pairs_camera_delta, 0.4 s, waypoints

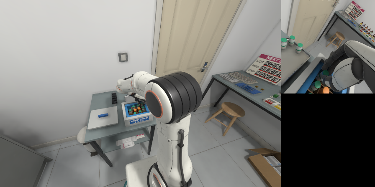R 11 84 820, 2 72 70, 91 -31 29, 12, tips 21 50 177, 34 84 179, 9 82 177, -14 61 80, -31 59 72. Base. Camera 710, 0 -76 -65

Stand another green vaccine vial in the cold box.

position x=+0 y=+0 z=+0 grip=-1 thumb thumb_x=+1 thumb_y=-1 thumb_z=+0 index index_x=+0 index_y=+0 index_z=+0 middle middle_x=+0 middle_y=+0 middle_z=+0 ring ring_x=+0 ring_y=+0 ring_z=+0 little little_x=+1 little_y=+0 little_z=+0 | base forward=+0 left=+0 turn_left=+0.0
